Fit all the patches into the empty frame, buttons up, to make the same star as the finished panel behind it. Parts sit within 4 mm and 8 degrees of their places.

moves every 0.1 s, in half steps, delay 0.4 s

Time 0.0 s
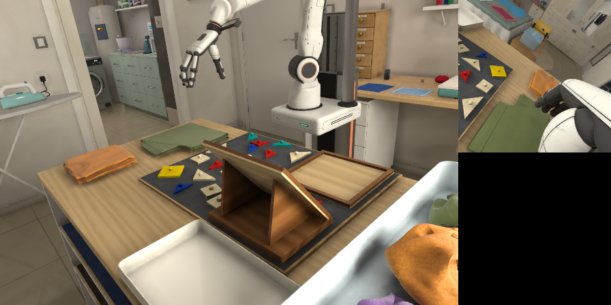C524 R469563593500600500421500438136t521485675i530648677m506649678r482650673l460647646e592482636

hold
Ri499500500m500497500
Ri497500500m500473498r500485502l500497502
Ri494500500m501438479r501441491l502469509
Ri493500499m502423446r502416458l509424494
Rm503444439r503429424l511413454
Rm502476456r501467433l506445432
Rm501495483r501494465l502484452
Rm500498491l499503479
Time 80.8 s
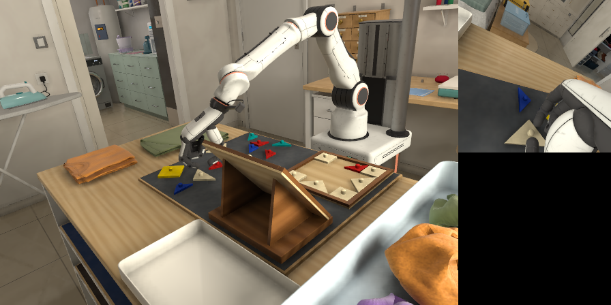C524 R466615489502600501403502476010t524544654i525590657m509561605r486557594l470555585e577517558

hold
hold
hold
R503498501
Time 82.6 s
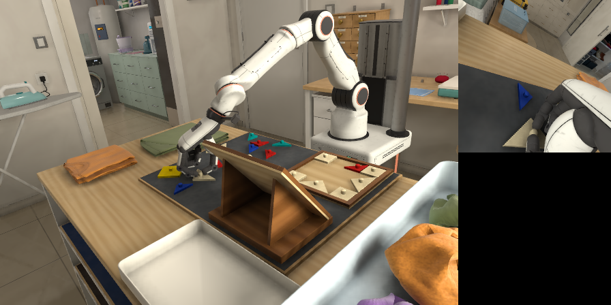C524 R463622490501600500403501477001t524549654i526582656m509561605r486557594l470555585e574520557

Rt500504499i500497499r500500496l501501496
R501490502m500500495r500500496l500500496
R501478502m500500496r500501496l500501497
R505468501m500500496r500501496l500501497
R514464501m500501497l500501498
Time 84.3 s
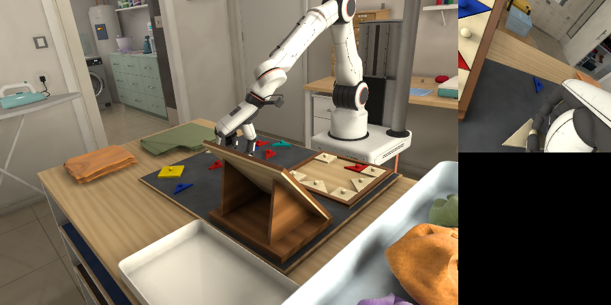C524 R497612489499600500403499475001t525549654i526580656m510563594r486559584l469558577e597507568

R606500501
R608500500501498497500
R605500499
R605500499502496496500
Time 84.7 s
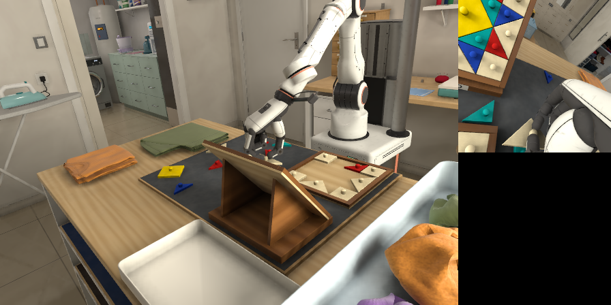C524 R520612488499600500404499474001t525549654i526580656m510563594r486559584l469558577e608504576

R608500500
R606500501
R607500498500498496500
R602502499
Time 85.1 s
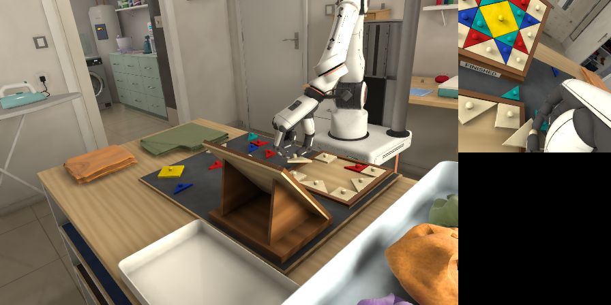C524 R543612488498600500404498473001t525549654i526580656m510563594r486559584l469558577e616503585

R589506500
R570508499502498496500
R545512501
R526512500
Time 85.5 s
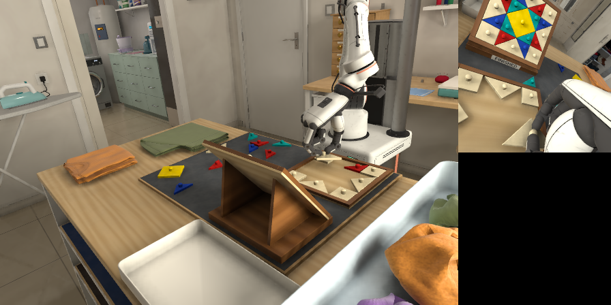C524 R565612487498600500404498472001t525549654i526580656m510563594r486559584l469558577e618503593

R510506501
R503502501
hold
hold
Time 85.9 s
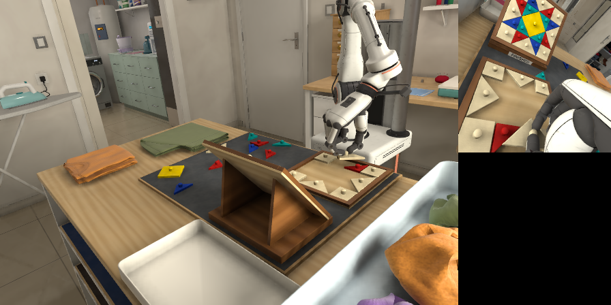C524 R581614487498600500404499471001t525549654i526580656m510563594r486559584l469558577e617503594

R498498501499498498500
hold
R501504502500498500500
R501514502500494500500
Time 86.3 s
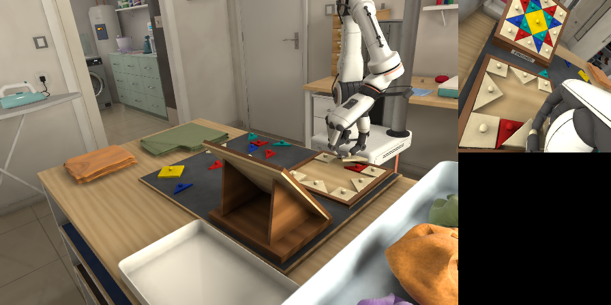C524 R582615487500600501404500471001t525549654i526580656m510563594r486559584l469558577e617503593

R501520502499492498500
R500520500
R500518500500498500500
R500512500
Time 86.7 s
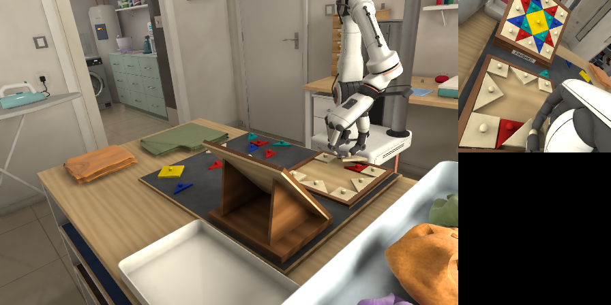C524 R582615487500600500405500469001t525549654i526580656m510563594r486559584l469558577e617503594

R500506500
hold
hold
hold
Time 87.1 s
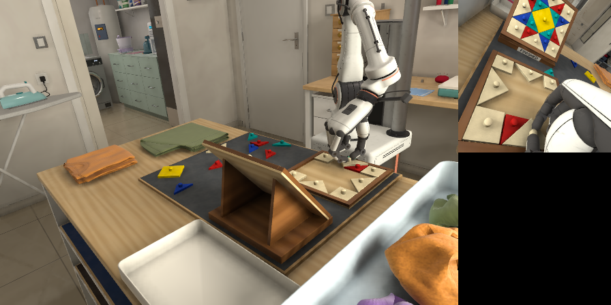C524 R582620487501600500406501466001t525549654i526580656m510563594r486559584l469558577e617503592

Rt500502500l501500499
hold
R497500502
hold
hold
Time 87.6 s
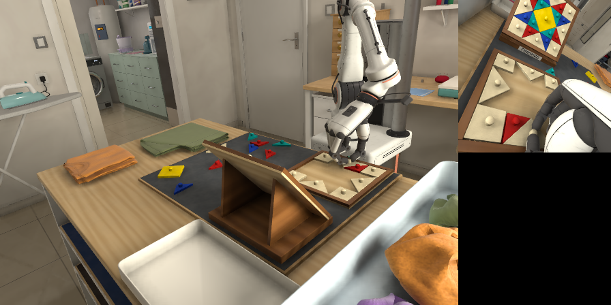C524 R583621487501600500406501466001t525549654i526580656m510563594r486559584l469558577e617503591

hold
Rt499501499i500499499
Rt500499500i500499500
R498498501i500501500
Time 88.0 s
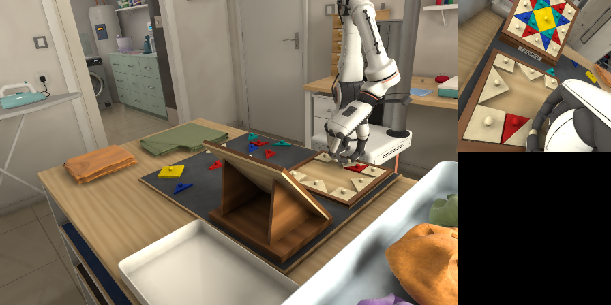C524 R582621487501600500406501466001t524549654i526580656m510563594r486559584l470558576e617503591

Rt501498500i500502500
Rt500498500i500503500
Rt500497500i500503500
Rt500495500i499507500m500500503r500499503l500499502
Rt500497500m499499507r500501504l501497504
Ri499505500m499500508r499501505l501497504
Rm500500507r499501504l501498504
Rm500500503
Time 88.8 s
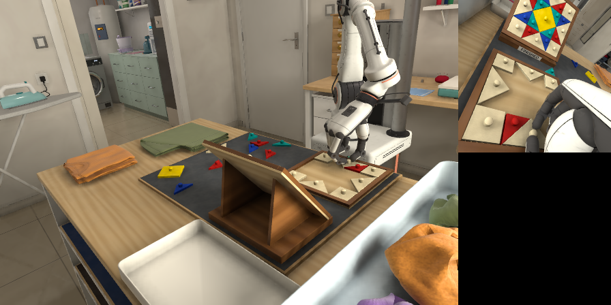C524 R582621487501600500406501466005t525546655i526583657m510563594r486559584l470558576e617503591

Rm500500503r500499502l500500502
R501494502r500499502l500501502
R501486502
R497476502r500499502l500501502
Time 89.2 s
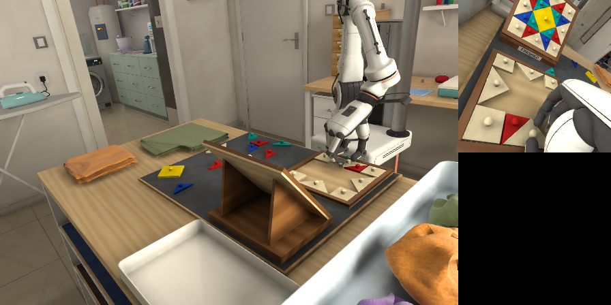C524 R582621487501600500406501466011t525543654i525590657m509562602r485560589l470554581e617503591

R491468505500498500500
R480466512500494500500r500499501
R463472520500488500500r500499501
R442484531500482500500
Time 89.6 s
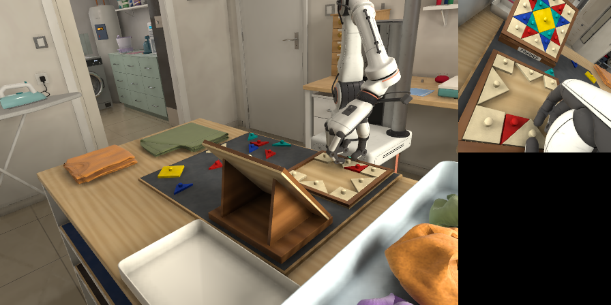C524 R582619487501600500406501466011t525543655i525590657m509562605r485559592l470555583e617503592

R421492543498476501500
R413496549498472501500
R416498547498474501500
R424500541499476503500
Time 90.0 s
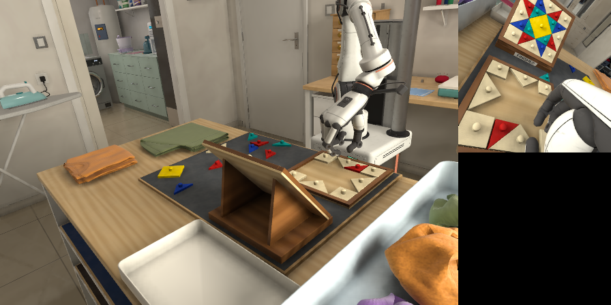C524 R578613489501600500408501461011t525543655i525590657m509562605r486558593l469555584e618504599

R433500536499480503500
R440498532499482503500
R443498530499484503500
R445498529501484502500
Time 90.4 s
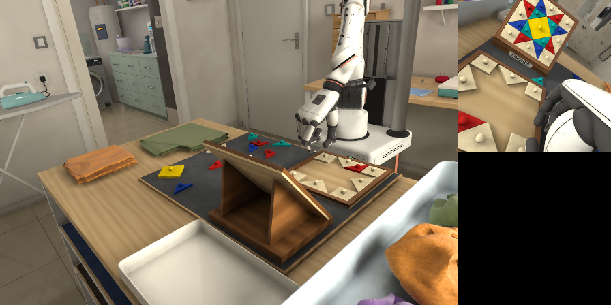C524 R561612498502600500417502444011t525543655i525590657m509562605r486557594l469555585e626506606

R445500529501484502500
R445500529499484503500
R446500531499484503500
R443498533501482502500
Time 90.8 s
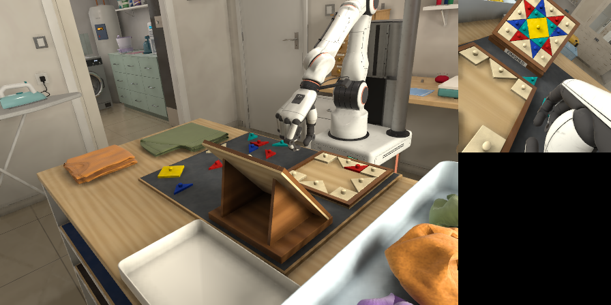C524 R548612505501600500426501432011t525543655i525590657m509562605r486557594l469555585e630506602

R438500533500480500500
R432500534500478500500
R424500541501474502500
R413500549501472502500
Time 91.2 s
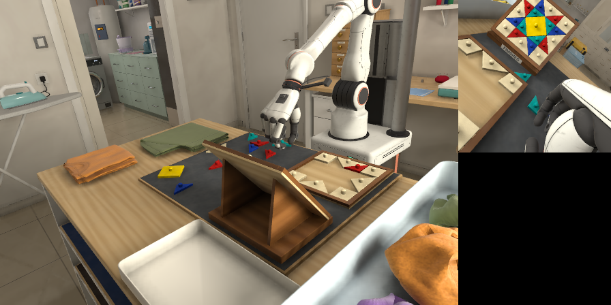C524 R536612511501600500435500424011t525543655i525590657m509562605r486557594l469555585e629504595

R406500550500470500500
R406502550500470500500
R406502550501470502500
R408500549501470502500
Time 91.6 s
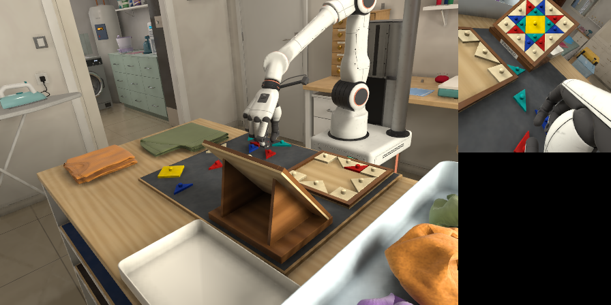C524 R522612519501600500449501414011t525543655i525590657m509562605r486557594l469555585e619503587

R408500549501470502500
R410502548501472502500
R423512542500476500500
R440522532500482500500
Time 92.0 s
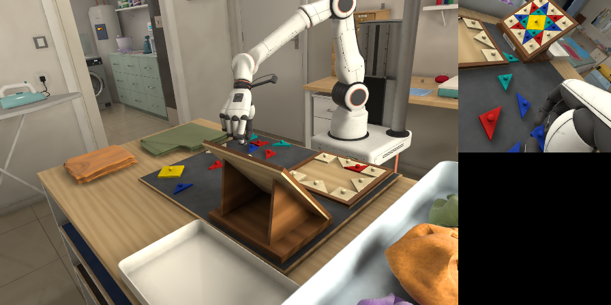C524 R501612530501600500470500405011t525543655i525590657m509562605r486557594l469555584e598505582

R461526521501488502500
R480522510501494502500
R493512504501498502500
hold
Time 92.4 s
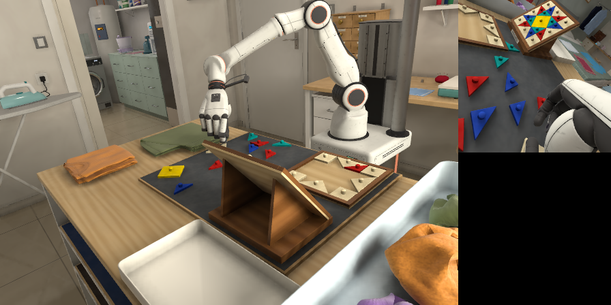C524 R482613540501600500491500400011t525543655i525590657m509562605r486557594l469555584e576513582

hold
hold
R503498501
hold
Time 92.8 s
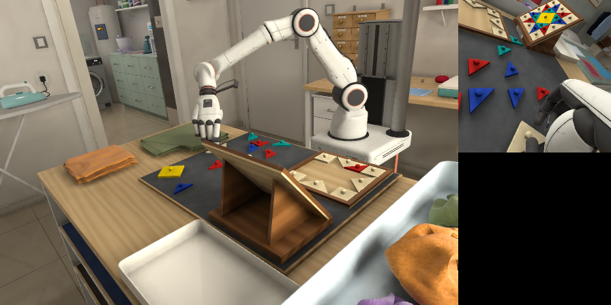C524 R476618543501600500497500400011t525543655i525590657m509562605r486557594l469555585e568517583

R505498501
hold
R504498500
hold
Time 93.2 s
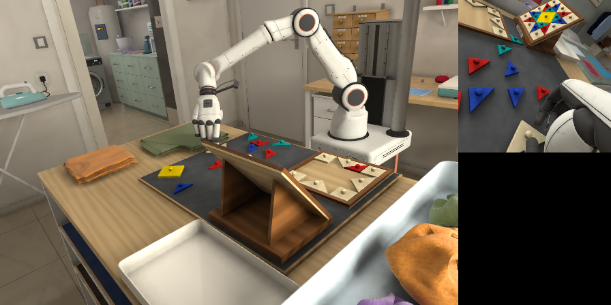C524 R476618543500600500497500400011t525543655i525590657m509562605r486557594l469555585e568517583

hold
R503506501t500503500i500497500
R504516500t500505500i501495500
R503518498i501495500
R502512499t500503500i501495500
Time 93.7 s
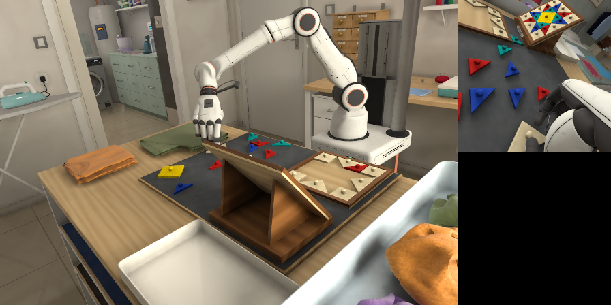C524 R477618543500600500497500400011t525543655i525590657m509562605r486557594l469555585e569517583

R501506502i500495500
Rt500497500i500495500
Ri500495500
Ri501495500
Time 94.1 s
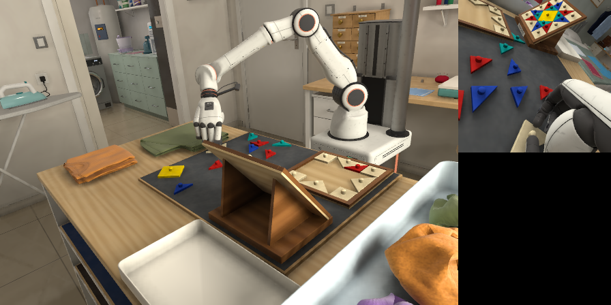C524 R477621543500600500497500400005t525547654i526586657m509562605r486557594l469555585e568517583

Ri501495500
Rt500503500i500499499
R503498501t500505499i500499498m500500496r500500496l501501497
R503490501l501501496
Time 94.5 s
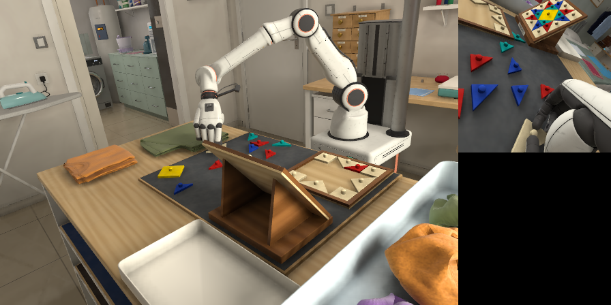C524 R477622543500600500497500400004t525546654i526581657m509562605r486557594l469555585e568517583

R502478499t500504499i500497499m500500495r500500496
R505468497m500500495r500500496l501501496
R512466493r500501496
R526466482m500500496r500501496l500501497
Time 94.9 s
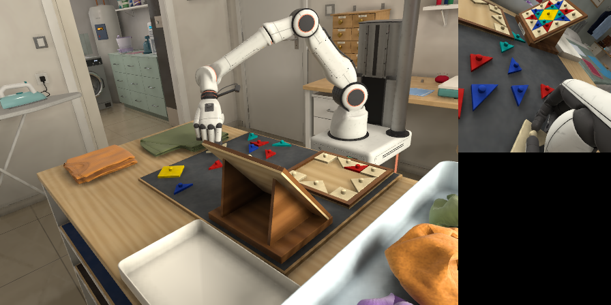C524 R477622543500600500497500400002t525547654i526579656m509562604r486557593l469556584e568517583

R541468471m500501497r500501497l500501498
R562480455
R579492445
R586498441
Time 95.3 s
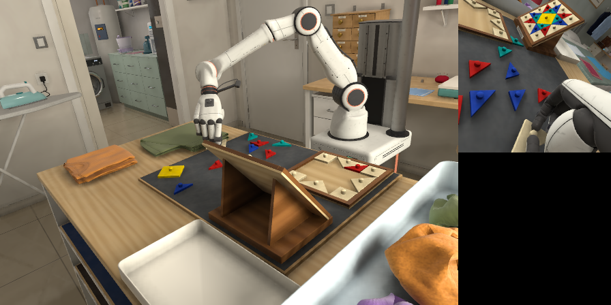C524 R478617542500600500497500400001t524548654i526578656m509562598r486557587l470557579e570516582

R584498442m500500499r500501499l501500499
R585498439
R583498440
R584498442
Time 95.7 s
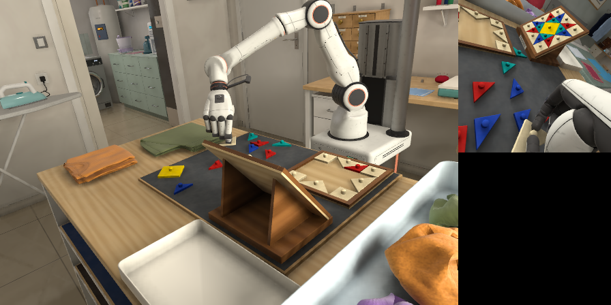C524 R490613533500600500497500400002t524548655i526578657m509563595r486558585l469558577e581510581

R584498442
R583498440
R585498439
R583498440
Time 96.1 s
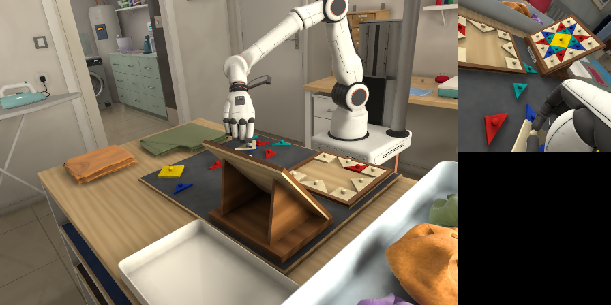C524 R508613519500600501497501400002t524548655i526578657m509563594r486559584l470558576e594506579

R583498440
R581498441
R581498444
R568502454
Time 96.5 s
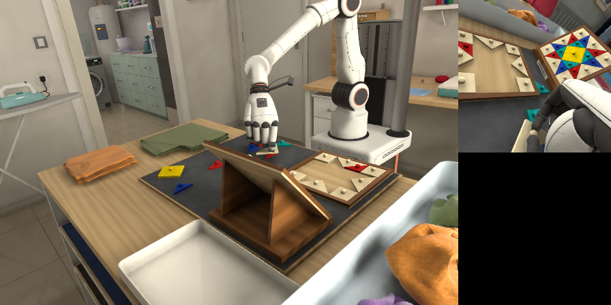C524 R526613506500600501497501400002t524548655i526578657m509563594r486559584l470558576e605504581

R554506462
R534510475
R519510486
hold
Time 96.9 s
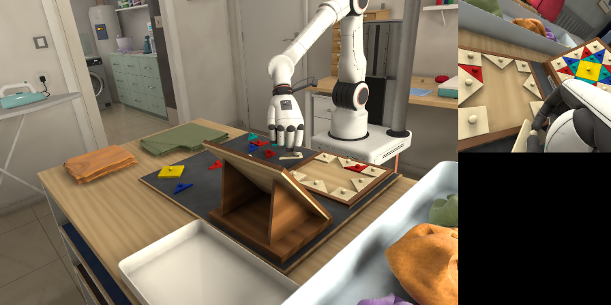C524 R543613493500600501497501400002t524548655i526578657m509563594r486559584l470558576e612503583

hold
R499498503499502498500
hold
R500498500
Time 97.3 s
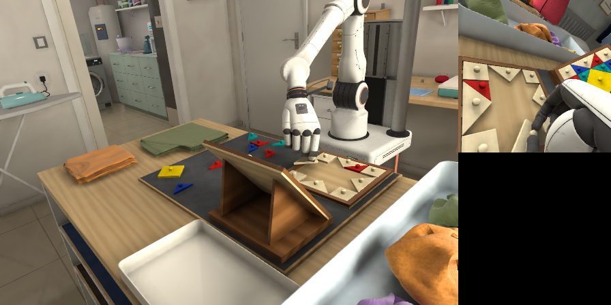C524 R552615487500600501497501400002t524548655i526578657m509563594r486559584l470558576e614503584

R500500500
R498508501
R498518501500502500500
R498522501
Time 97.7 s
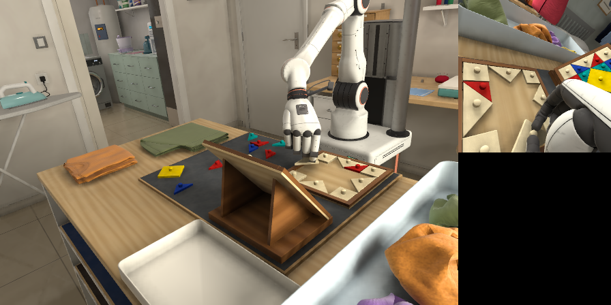C524 R552615487500600501496501400002t524548655i526578657m509563594r486559584l470558576e614503584

R498520501
R499514503
R498510504
R498504504498502501500
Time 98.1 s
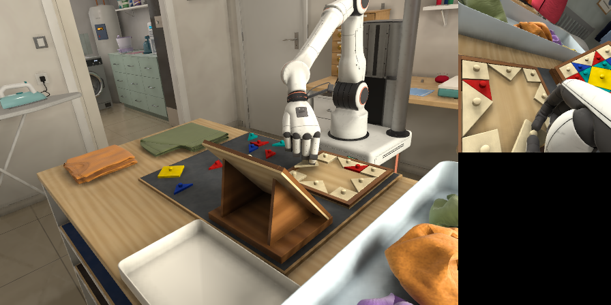C524 R552618486501600501495501400002t524548655i526578657m509563594r486559584l470558576e613503583

R499500503
hold
hold
hold
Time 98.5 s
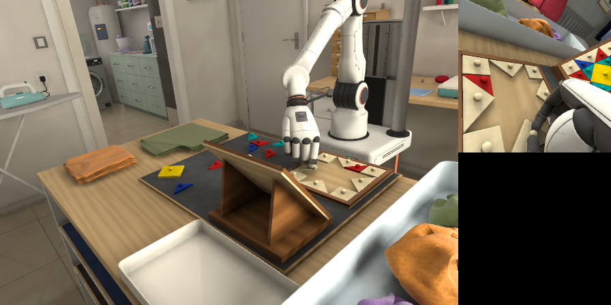C524 R551621487501600501495501400001t524548654i526578656m509563594r486559584l470558576e611503581

hold
R499500503
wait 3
Rt500502500i500499500
R498498501t500499500i500499500
Ri500501500
Rt500498500i500502500
Rt500498500i500503500
Rt500497500i499503500
Rt500494500i498509500m500500503r500499503l500499502
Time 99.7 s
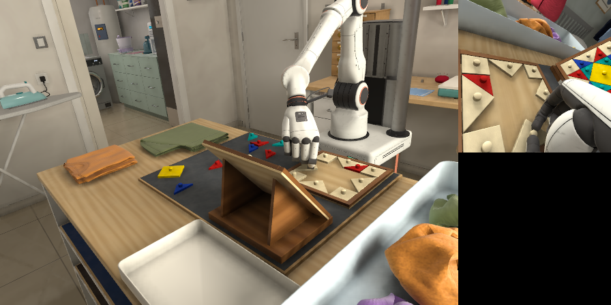C524 R551621487500600500494500400002t524548655i526579657m509563594r486559584l470558576e611503582

Rt500497500i499508500r500501505l499500504
Rt501500500i499507500m500500503r500500505l499500504
Rt500502500i499504500m500500503r499501505l500500504
Rm500500503
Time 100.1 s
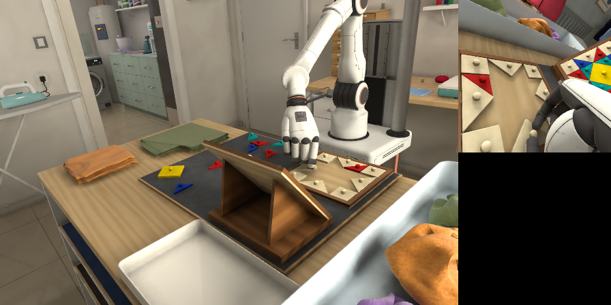C524 R551621487500600500494500400007t524544655i526582657m509563594r486559584l470558576e611503582

Ri500502500m500500503r500500503l501500502
R501494502m500500503r500499502l501499502
R501486502m500500503
R497476502500498500500i500498500m499500503r500499501
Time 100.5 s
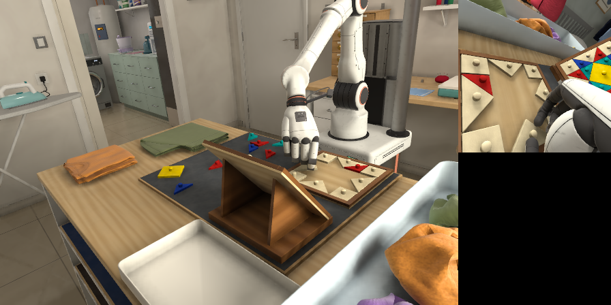C524 R551621487500600500494500400012t524543655i525590656m509563598r486559590l469558581e611503582

R491466505m499500503r500499501l500499501
R480466510500496500500
R463472516500492500500m500499502l501499501
R440484525502486499500
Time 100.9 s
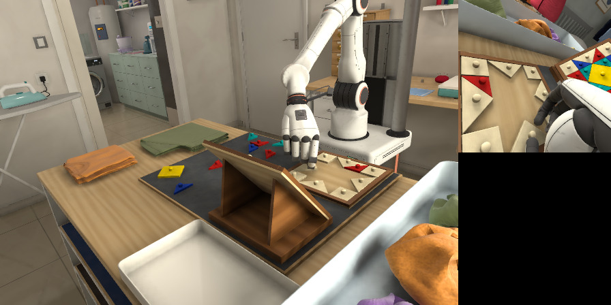C524 R551619487500600500495500400012t524543655i525592657m509563602r486558593l470556583e612503582

R418492534502480499500
R405498539500478500500
R400502540500478500500
R402502539502478499500
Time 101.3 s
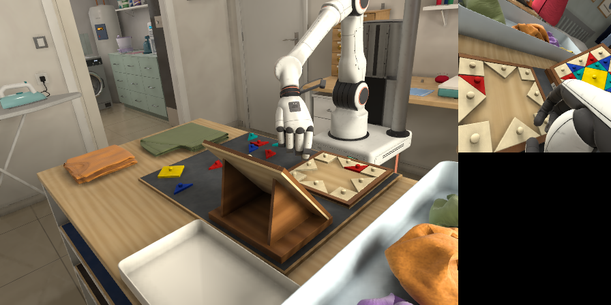C524 R545613489500600500499500400011t524543655i525591657m509562605r486557594l470555584e612503583

R405500539503478501500
R412506537501482502500
R427518530500486500500
R450526521502488499500
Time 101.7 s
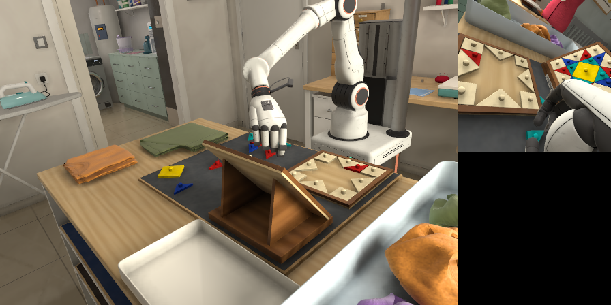C524 R525612498500600500516500401011t524543655i525591657m509561605r486557594l470555584e599505576

R471526513
R486518508501498502500
hold
hold
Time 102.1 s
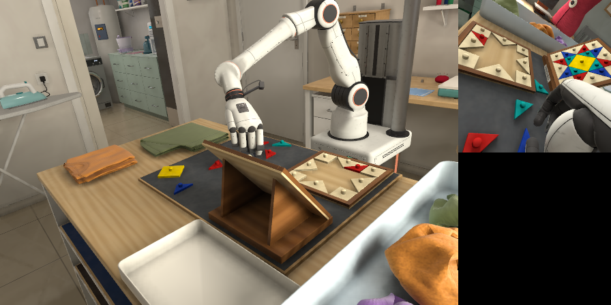C524 R507615505501600500529499404011t524543655i525591657m509561605r486557594l470555584e582511572

R502498499
hold
R502502499t500504500i500495500
R503510501501500502500
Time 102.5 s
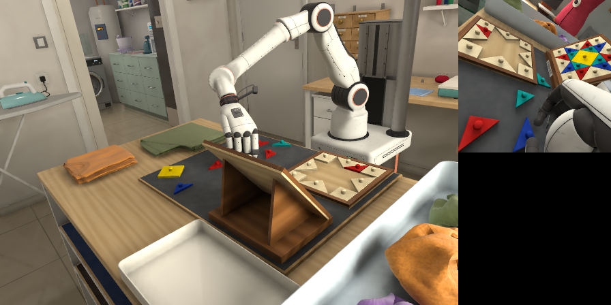C524 R504618506501600500531500405011t524544655i525591657m509561605r486557594l470555584e577514571

R504516500t500504500i500495500
R503516501t500503500i501494500
R501510502i501494500
R501504502t500502500i501494500
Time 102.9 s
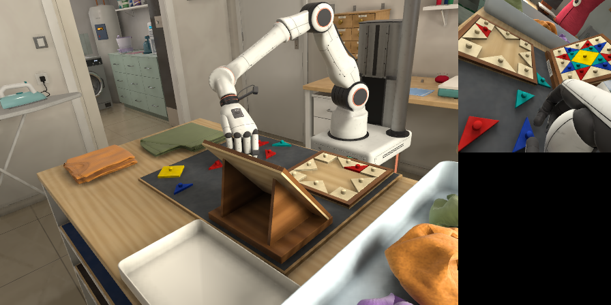C524 R504619506500600501531500405008t524545655i525589657m509561605r486557594l470555584e577514570

Rt500503500i500494500
Rt500499499i500499499
Rt500502498i500498498m500501498r500500498l500501498
Rt501502498m500500496r500500496l501500496
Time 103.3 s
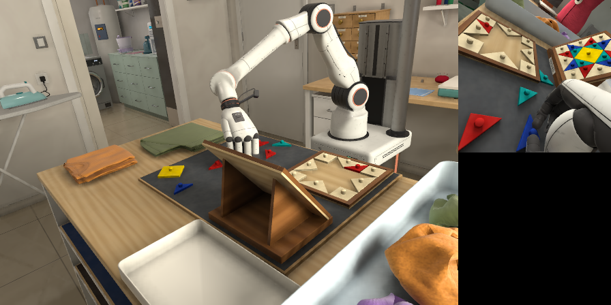C524 R504622506500600501531501405002t524549655i526582657m509561605r486557594l470555584e576514570

Rt501503499i501497499m500500495r500500496l501500496
R501494502m500500495r500500496l501501496
R501488502m500500496r500500496l500501497
R503478501i500497499m500500496r500501496l500501497
R509468499m500501496r500501497l500501497
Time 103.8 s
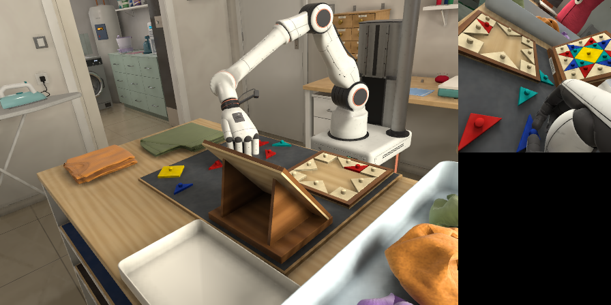C524 R504622506500600501531501405001t524549654i526580656m509562603r486557592l470556582e576514570

R521462496500502500500
R540462492500506500500t500503499r500502498
R562472486500512500500
R582486481500514500500
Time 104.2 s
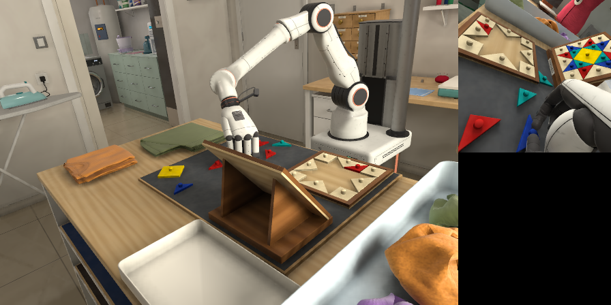C524 R505620506500600501531501405000t525549654i526580657m509562597r486557587l470557578e577514570

R594496478500516500500
R599500477500518500500
R597498478497516499500
R597498478497516499500
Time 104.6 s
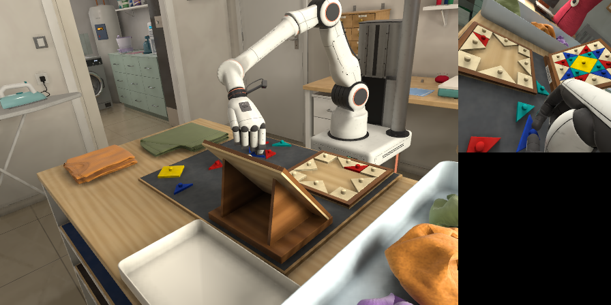C524 R513613504500600501526501404001t524549654i526580657m509563594r486559584l470557576e586509573

R599498477499516498500
R599498477499516498500
R597498478499518498500
R597498478500518500500
